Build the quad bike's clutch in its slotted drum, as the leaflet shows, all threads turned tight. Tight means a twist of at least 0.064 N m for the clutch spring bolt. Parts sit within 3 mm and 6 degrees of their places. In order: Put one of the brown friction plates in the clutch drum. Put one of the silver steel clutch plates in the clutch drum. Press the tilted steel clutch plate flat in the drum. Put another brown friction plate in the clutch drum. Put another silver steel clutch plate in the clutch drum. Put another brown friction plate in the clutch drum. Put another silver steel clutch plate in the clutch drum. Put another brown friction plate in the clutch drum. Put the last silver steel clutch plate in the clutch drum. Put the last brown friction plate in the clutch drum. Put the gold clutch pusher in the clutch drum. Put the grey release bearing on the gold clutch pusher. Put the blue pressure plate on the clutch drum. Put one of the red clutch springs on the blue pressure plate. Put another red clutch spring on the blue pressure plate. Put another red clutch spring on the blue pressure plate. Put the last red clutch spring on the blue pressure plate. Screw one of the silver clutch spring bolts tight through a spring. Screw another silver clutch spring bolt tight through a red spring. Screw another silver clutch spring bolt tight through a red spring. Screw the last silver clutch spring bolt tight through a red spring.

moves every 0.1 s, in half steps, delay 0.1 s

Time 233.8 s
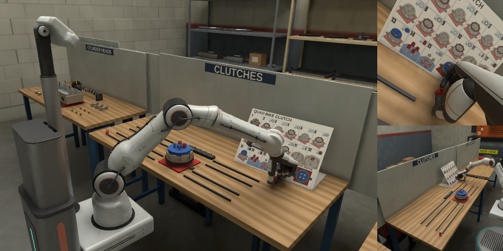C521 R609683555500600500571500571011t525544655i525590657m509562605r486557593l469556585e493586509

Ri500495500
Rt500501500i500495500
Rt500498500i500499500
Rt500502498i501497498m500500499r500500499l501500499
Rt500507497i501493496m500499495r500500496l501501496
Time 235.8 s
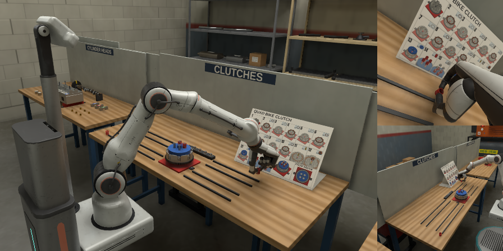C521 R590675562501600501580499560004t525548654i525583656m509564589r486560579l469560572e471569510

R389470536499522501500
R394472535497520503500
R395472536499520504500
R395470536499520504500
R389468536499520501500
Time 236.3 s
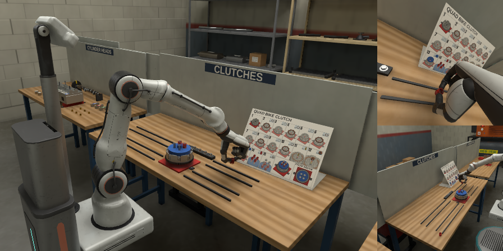C521 R557666573501600501591499541004t525548654i525583656m509564589r486560579l469560572e446560507

R388468537499522501500
R388470537497522503500
R387470539497522503500
R387468539499522504500
R388468537499522504500
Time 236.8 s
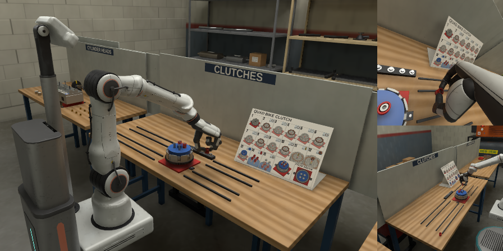C521 R526658583502600500598498522004t525548654i525583656m509564589r486560579l469560572e430558498

R388470537499520504500
R395472536497520503500
R416484529499516504500
R443504519499510504500
R470510510499506504500
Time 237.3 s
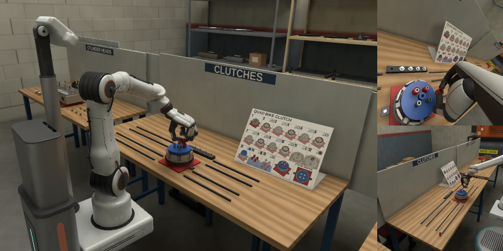C521 R500651592502600500600498504004t525548654i525583656m509564589r486560579l469560572e428558494

hold
R500500500
hold
hold
hold
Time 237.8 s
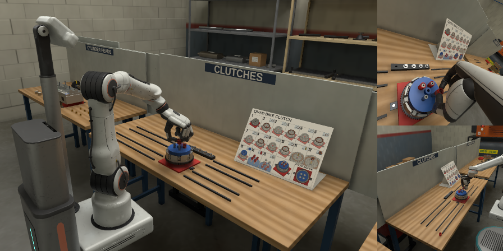C521 R494652594500600500600500500004t525548654i525583656m509564589r486560579l469560572e429558495

hold
R503500497
hold
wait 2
R501504501
R503510503
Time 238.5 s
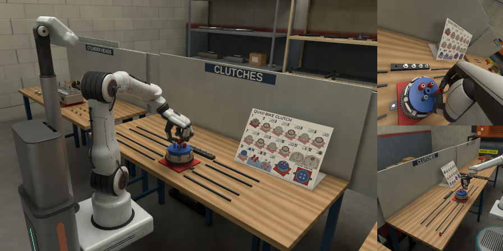C521 R494653594500600500600500500004t525548654i525583656m509564589r486560579l469560572e429558495

R501512501
R500510500
hold
R501502499
hold
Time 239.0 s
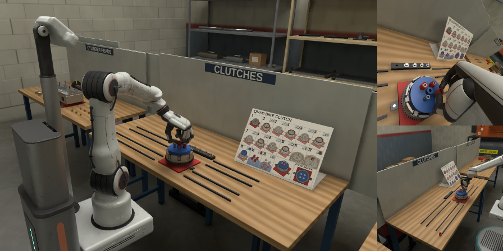C521 R494655595500600500600500500004t525548654i525583656m509564589r486560579l469560572e430558497

hold
R500508497
R500518497
R500522497
R500518500
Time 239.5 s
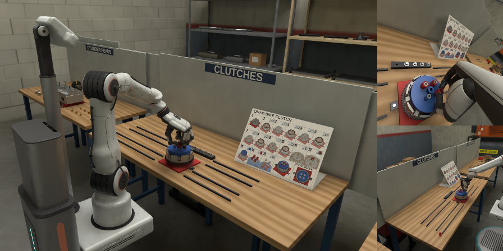C521 R495658595500600500600500500004t525548654i525583656m509564589r486560579l469560572e430558498

R500512500
Rt501507498i502493497r500501500
Rt500502499i500497499
Rt500499500i500501500r500499500
Rt500499500r500499500
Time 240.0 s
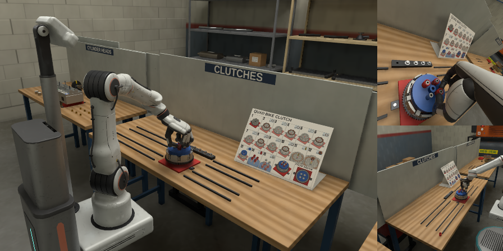C521 R494661595500600500600500500005t525547654i525584657m509564589r486561579l469560572e430558499

Rt500498500i500502500
R500498497t500498500i500502500
Rt500496499i499504499
Ri499504499m500500501r500500501l500500501
Rt500499500m500499507r500499502l500499502
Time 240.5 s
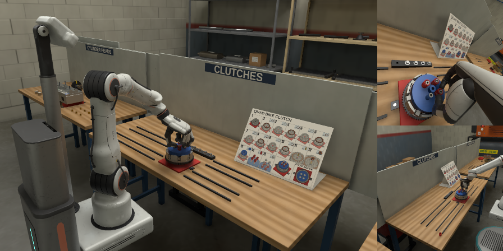C521 R494660595500600500600500500011t525543654i525588656m509564589r486560580l469559572e430558499

Rm500497510r500498509l501497508
Ri500501500m500498511r500498507l501498505
Rm499500508l501498507
Rm499501506r500500503l501499506
hold
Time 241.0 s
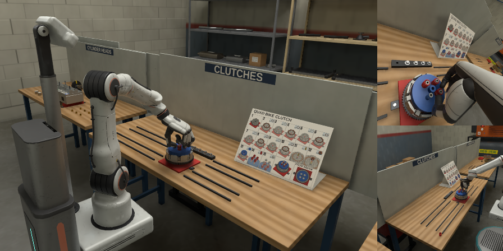C521 R494660595500600500600500500012t525543654i525591656m509562602r486558588l469556580e430558499

Rr500500503
R500494500m500500501r500500503
R496470504500498500500m500500501
R484446513500496500500t500498500i500501500r500500503
R452448539500488500500
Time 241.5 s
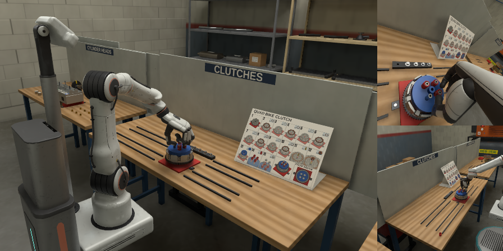C521 R494656596500600500600500501012t525543654i525591656m509561605r486558592l470556584e430558498

R418464567500478500500
R400478581500474500500
R396484586501472501500
R396492586500472503500
R398498584500472503500
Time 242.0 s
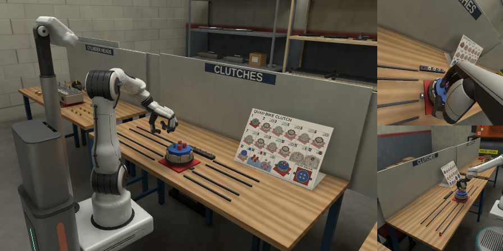C521 R470648615501600500598499522014t524541654i525592656m509562605r486557594l470556584e430558502

R398508584501472504500
R398516584503472503500
R399526583503472503500
R399534583503472503500
R399538583503472503500
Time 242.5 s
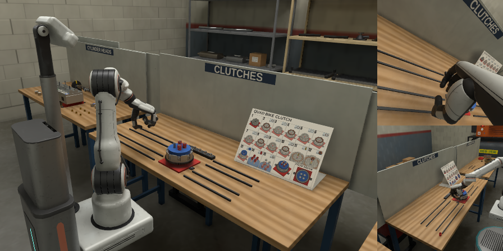C521 R442652638501600499589499546014t525541654i525592656m509562605r486557594l470556584e428560518

R400536581503474503500
R400536581503474503500
R402538583503474503500
R400540581503474503500
R399538583503472503500
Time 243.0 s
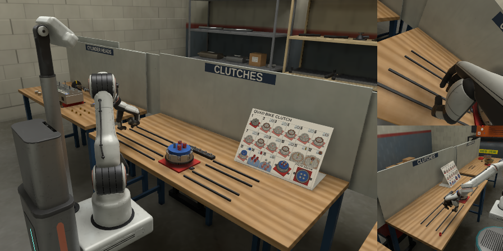C521 R415662661501600499575500566014t525541654i525592656m509562605r486557594l470556584e420568538

R399538583503472503500
R399538583503472503500
R406536579503474503500
R410532574503476503500
R429528559504482501500
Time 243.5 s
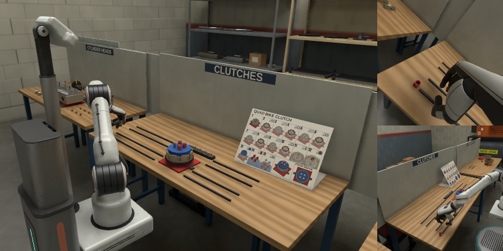C521 R388672683501600498557501582014t525541654i525592656m509562605r486557594l470556584e409584557

R450520541506488503500
R476510521504492504500
R491502506
R500498500
hold
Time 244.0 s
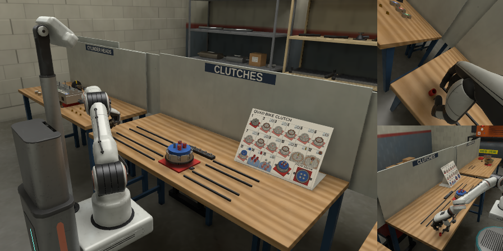C521 R379676691500600499550501587014t525541654i525592656m509562605r486557594l470556584e404594564

R500502500
R491512506
R484524510
R487532507
R496528501
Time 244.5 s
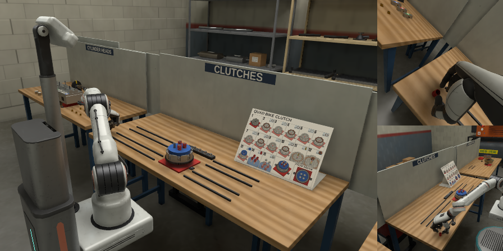C521 R377680693500600499550501587014t525541654i525592656m509562605r486557594l470556584e403597566

R500516497
Rt500503500i500497500
R500496500t500506500i500495500
hold
Ri501495500
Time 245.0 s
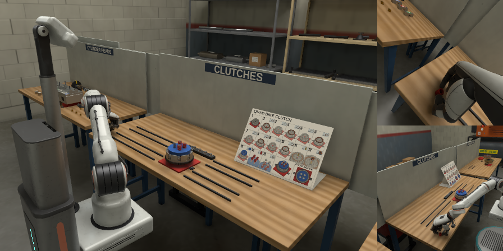C521 R376683693500600500550500587009t525545654i525589657m509562605r486557594l470556584e403598567

Ri501495500
Ri501495500
Rt500499500i500499499
Rt500503498i500496497m500500497r499500497l500500498
Rt501508497i501493496m500500495r500500496l501500496
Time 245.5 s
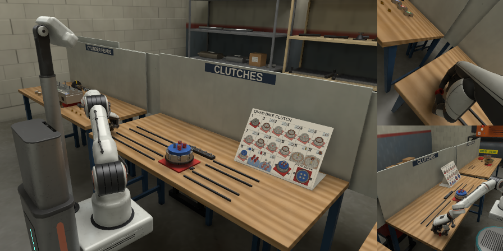C521 R376683693500600500550500587006t525546654i526585657m509562605r486557594l470556584e403598567

Rt501509496i501492496r500500496
Rt501510497i502491497m500500495r500500496l501501496
Rm500500496r500500496l501501496
Rm500500496r500500496
Ri501490496m500500496r500501496l500501497
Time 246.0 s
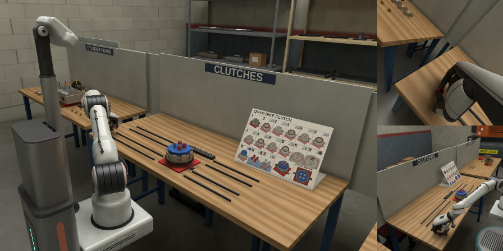C521 R376683693500600500550500587003t525549654i526584657m509562597r486557587l470557578e403598567

Ri501490495m500500496r499501496l500501497
R500494497m500500496r499501496l500501497
R500476497m500501496r499501496l500501497
R506456494
R534450472500496500500
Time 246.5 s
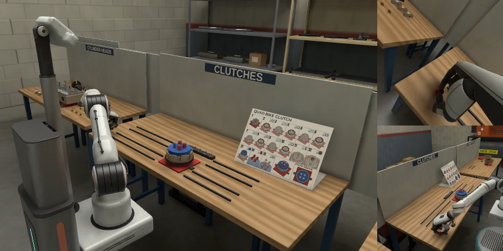C521 R376680693500600500549500587003t525548654i526584657m509562591r486558581l469559573e403598567

R565458447500492500500m500501498r500502499l500501499
R585466430500490500500
R592474423500488500500
R600476416500486500500
R602476416497486500500
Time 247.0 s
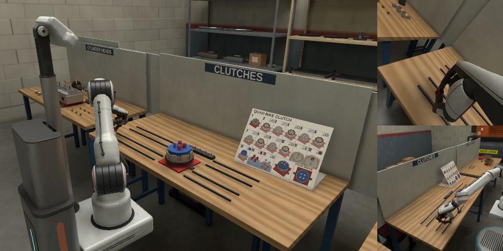C521 R393671679500600501543499590004t525548654i526584657m509564589r486560580l469560572e414578551

R602476416497488500500
R601478417497488500500
R602476416497486500500
R601476417497486500500
R602476416497488500500
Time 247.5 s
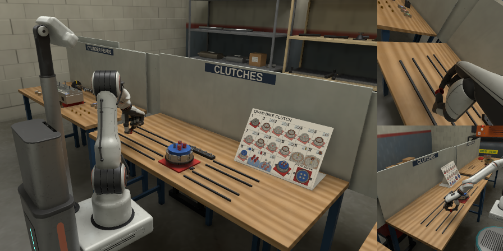C521 R424664655499600501529499596004t525548654i526584657m509564589r486560580l469560572e427563527

R602476416497488500500
R600476419497486500500
R601474417497486500500
R601476417497488500500
R600476419497488500500
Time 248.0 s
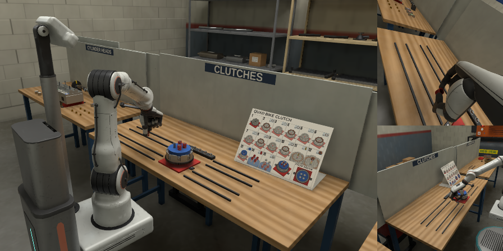C521 R449659634500600501518499598004t525548654i526584657m509564589r486560580l469560572e431558504

R600476419497486500500
R604474417497486500500
R601474420497486500500
R594478424497486500500
R574492441497490500500
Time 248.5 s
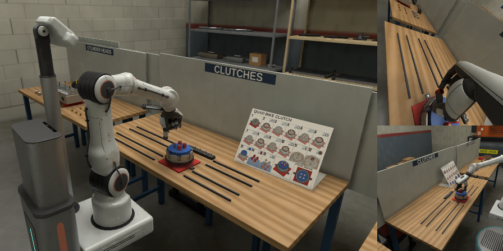C521 R480652610500600502504498600004t525548654i526584657m509564589r486560580l469560572e428558494

R550508462497494500500
R526510480496496499500
hold
hold
R500500500
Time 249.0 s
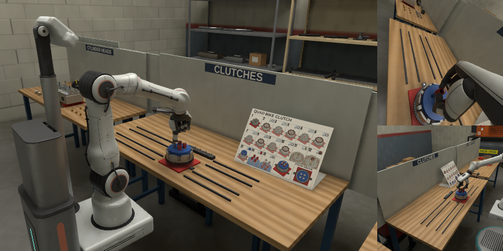C521 R489652602500600501500499600004t525548654i526584657m509564589r486560580l469560572e428558495

hold
hold
R499506499
R499512499
R499516499
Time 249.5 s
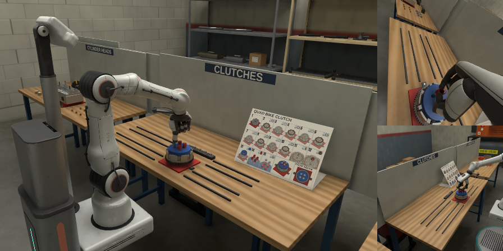C521 R489654602500600500500500600004t525548654i526584657m509564589r486560580l469560572e428558496

R500514500
hold
hold
R500498497
hold
R500500497
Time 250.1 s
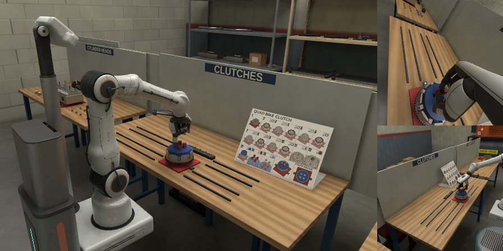C521 R489656602500600500500500600004t525548654i526584657m509564589r486560580l469560572e429558497

R500508500
R500518500
R500522497
R500520497
hold
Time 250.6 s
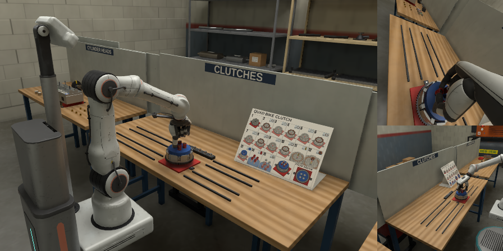C521 R489660602500600500500500600004t525548654i526584656m509564589r486560580l469560572e430558497

Rt500506497i501493496r500501499
Rt500502499i500497499r500501500
R499500499t500499500i500501500r500499500
Rt500499500r500499500
Rt500498500i500502500
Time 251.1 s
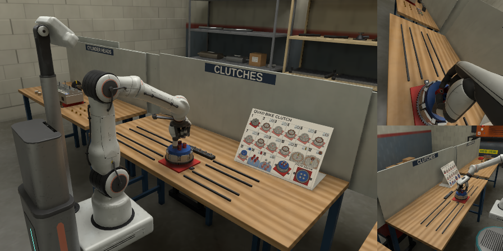C521 R489661602500600500500500600006t525547654i525585657m509564589r486560580l469560572e430558498

Rt500498500i500502500
Rt500496500i499504500
Ri500503500
Rt500498500i500503499m500499507r500497504l501498505
Ri500502500m500499508r500498509l500498504
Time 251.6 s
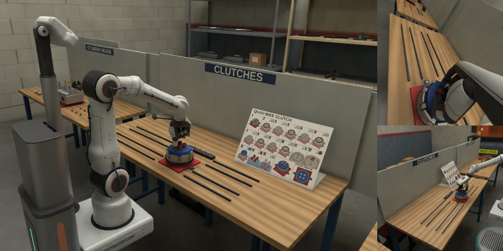C521 R489661602500600500500500600012t525543654i525589657m509564589r486559580l469560572e430558498

Rm500501510r500499507l501497508
Rm500500509r500500504l500499505
Rt500500501m500499508r500500503l500501504
Rr500500503l500500502
Rr500500503l501500502
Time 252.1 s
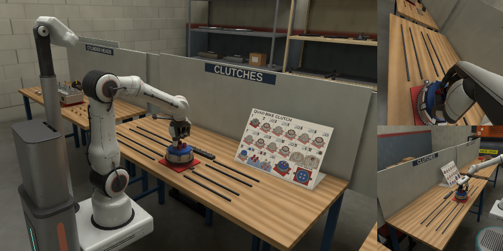C521 R489661602500600500500500600013t525543654i525591657m509562603r486557589l469557581e430558498

R501494499m500500501r500500503
R506468500m500500501r500500503l501500502
R517442503500504500500t500503500i500497500l501499502
R554438512501512501500t500502499i500498499
R592452522503518500500t500505498i500495498m500500497r500500498l500499498
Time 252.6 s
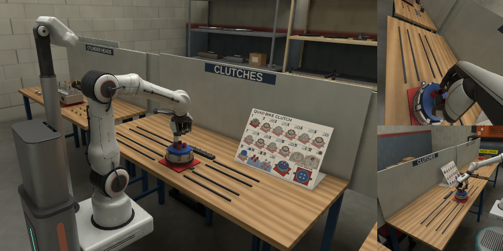C521 R492653603500600500502500600011t525544655i525590657m509561605r486557593l470556584e429558497

R612496528503520500500t500499500i500499500m500500501r500500501l500499501
R612538528501522499500t500502499i501496499m500500499r500500499l500500499
R607568526501522499500t500499501i500500501m500501502r500500502l500500502
R600576525503520497500t500502499i500497499m500501500r499500500l501500500
R596580520503518497500t500500501i500501501m500500501r499500501l500500501
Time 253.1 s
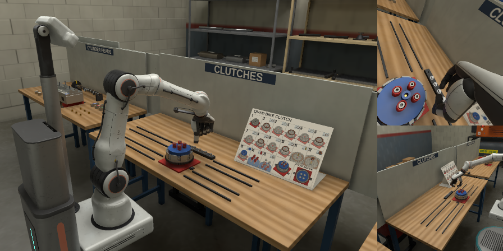C521 R521659611499600501521499598007t525546654i525587656m509562604r486557593l470556584e444560510

R588574520504518496500i500501500m500500501
R572560516504516496500
R548540512503510494500
R524520504501506496500
hold
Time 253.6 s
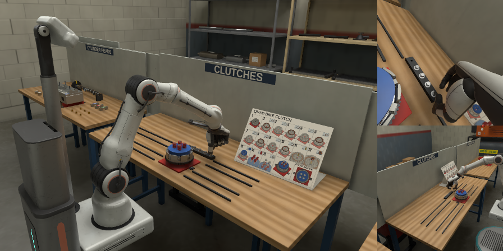C521 R540675616500600503533498594008t525546655i525588656m509562605r485557594l469556585e460567522

hold
hold
R499498499501500499500
R499500499
R492510500
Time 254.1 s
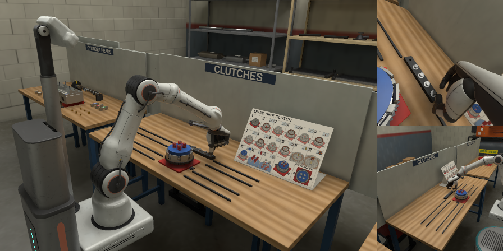C521 R540675616501600503534496594008t525546655i525588656m509562605r485557594l469556585e460567522

R484520504
R487524504
R493520499
R497512497
Rt500503500i500498500
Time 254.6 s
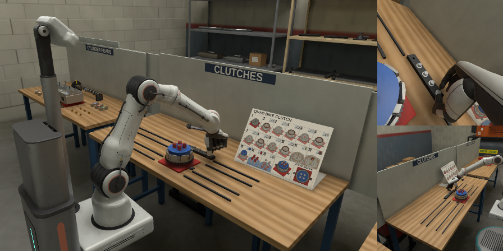C521 R538680616501600503534497594008t525546655i525588656m509562605r485557594l469556585e461568523

Rt500505500i500495500
hold
Rt499503500i500495500
Rt500502500i501495500
Rt500497500i501495500
